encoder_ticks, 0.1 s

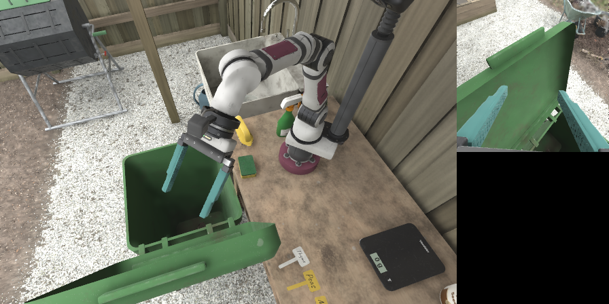R joints 15 13 62 -13 68 149, 525 -118 1391, 72 -10 -68, -9 -99 6, 80. Camera 645 67 1821, -47 -31 -82, -48 88 -6
2216,2201,2749,1899,2827,3747,80

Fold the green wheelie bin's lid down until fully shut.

2100,2269,2614,1723,2899,3844,80
